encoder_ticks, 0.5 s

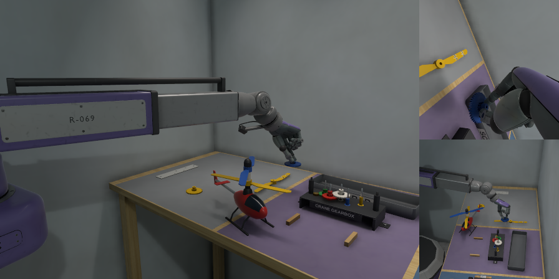R joints 20 88 216 -9 -45 -26, 818 -313 121, 1 -44 -90, 100 2 0, 0, tips 15 40 122, 16 61 122, 7 33 74, -8 29 67, -17 31 59. Torso joints 608. Base. Camera -100 -628 399, 80 56 -22, 57 -82 -3
2278,3053,216,1948,1541,1748,0,15,40,122,16,61,122,7,33,74,-8,29,67,-17,31,59,608,0,0,2048

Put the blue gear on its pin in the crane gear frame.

2352,3077,233,1802,1470,1963,0,16,48,119,17,55,121,7,33,74,-8,28,67,-16,31,60,608,0,0,2048
